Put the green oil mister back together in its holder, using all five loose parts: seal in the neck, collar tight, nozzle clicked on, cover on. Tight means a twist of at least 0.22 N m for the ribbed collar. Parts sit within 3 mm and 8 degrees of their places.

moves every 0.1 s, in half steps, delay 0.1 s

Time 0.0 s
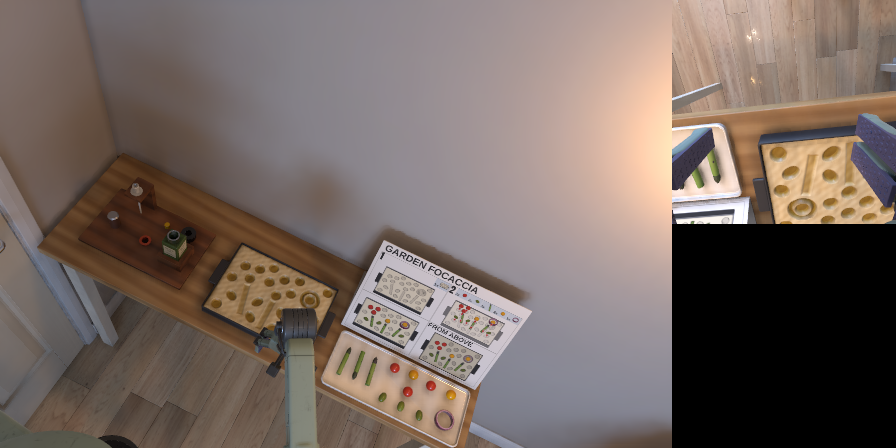C557 R533816346500600500413500550120e533773257

hold
B503502500
B509509500
B519518500
B527526499
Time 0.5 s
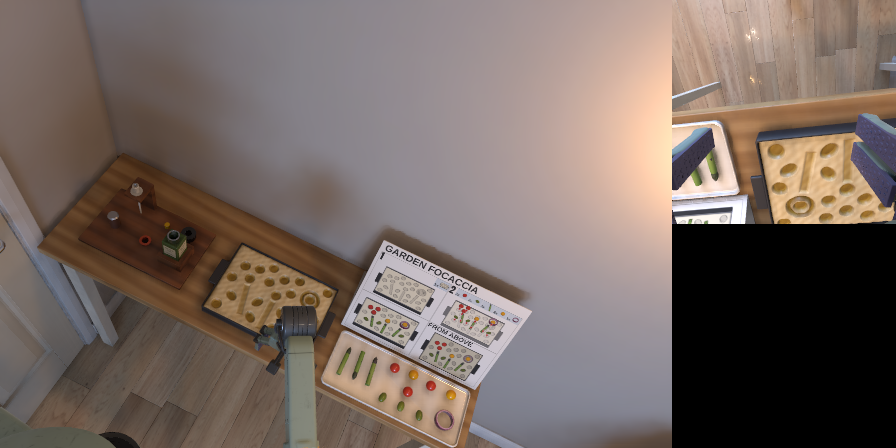C557 R532816349500600500413500550120e532773259

B535532499
B539536499
B541538499
B540538499
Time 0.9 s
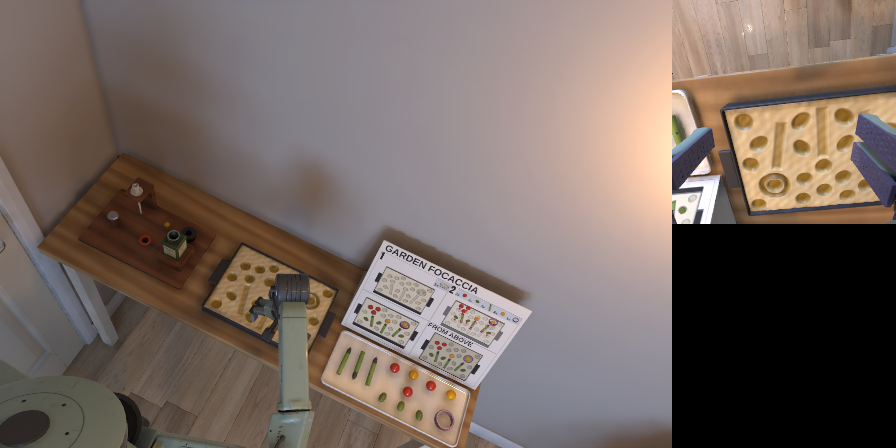C557 R528816368500600500413500550120e528773277

B538535499
B532530499
B525523499
B516515500
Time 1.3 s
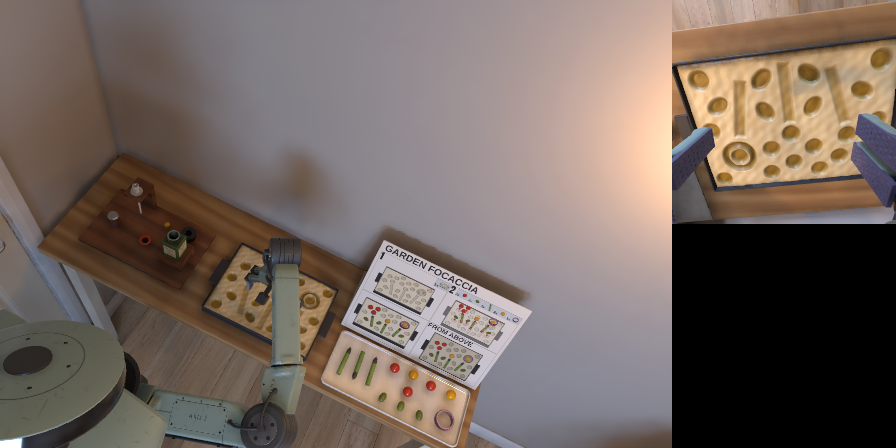C557 R524816389500600500413500550120e523773298

hold
hold
hold
hold
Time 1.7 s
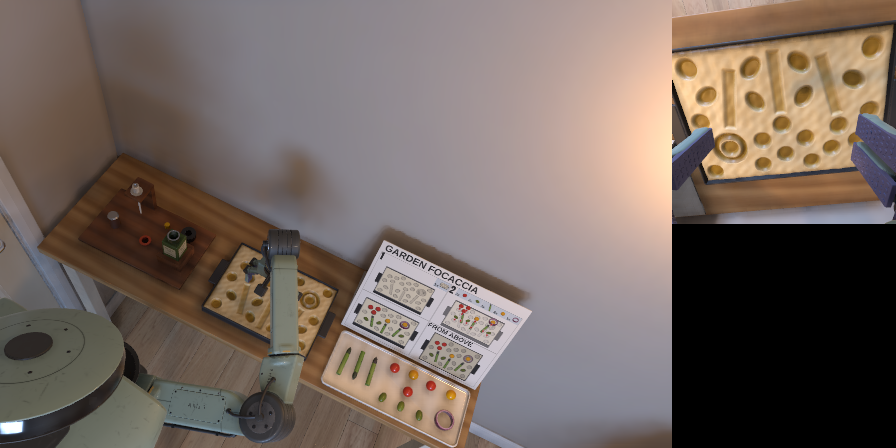C557 R523816392500600500413500550120e522773303

hold
hold
hold
R477494512500500500490
R451486525500500500479
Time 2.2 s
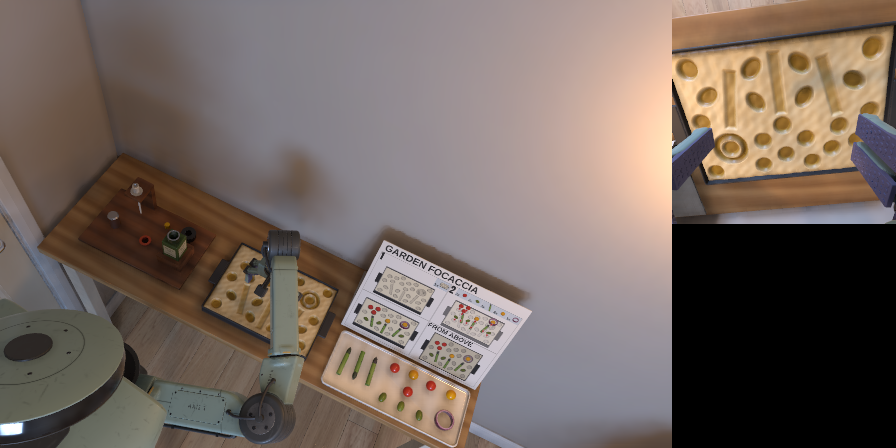C557 R523816392500600500413500550120e522773303

R426480539
R411478544500500500473
R405474547e492464558
R403474549500500502478e495474568
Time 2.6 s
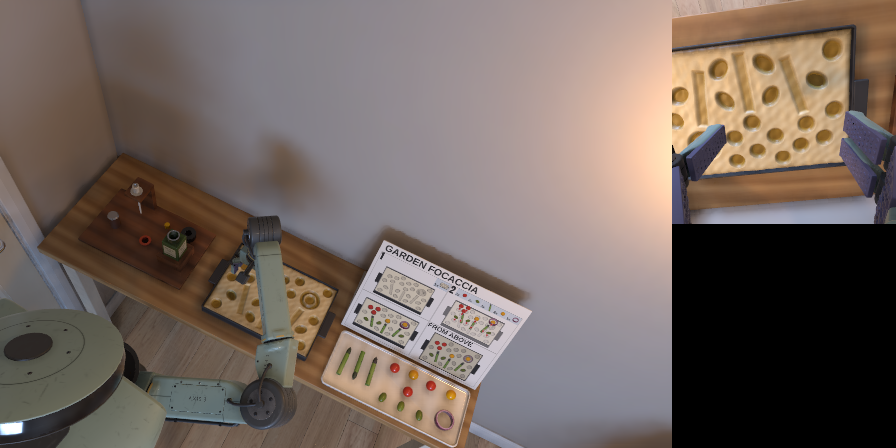C557 R509812399501600500413500550100e522768311

R403474549e497484576
R407474549500500502486e502502585
R407474549e494496586
R403474551500500500482e484486587
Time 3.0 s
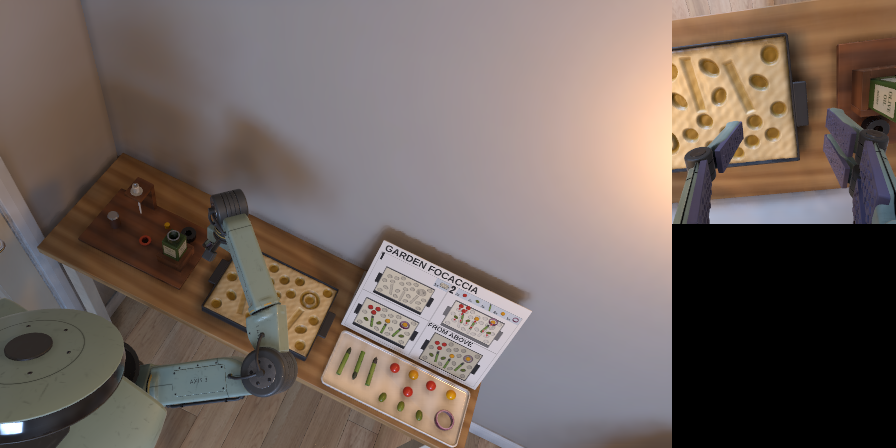C557 R489807409500600500414500550075e521764326

R403474549e481494593
R403474549502500500485e477496594
R407476547e467488587
R405476549e463496595
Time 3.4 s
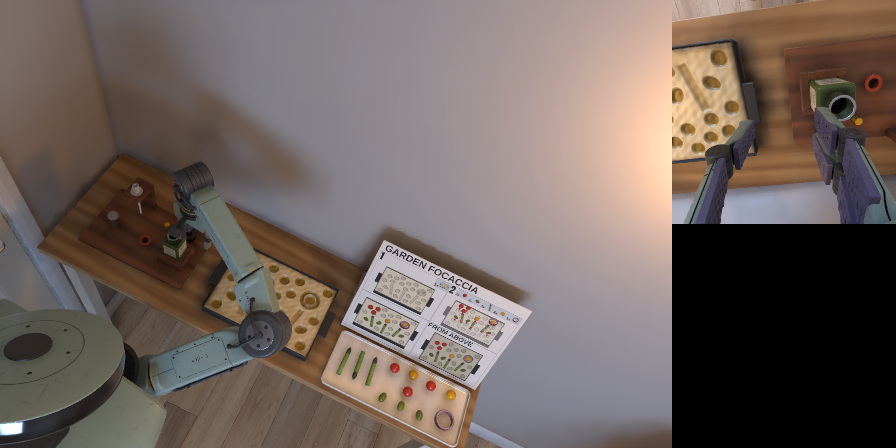C557 R469801419501600500414501550053e516762346

R405476549e457496592
R405480549500500502500
R403488549e444496585
R407502545e448516585
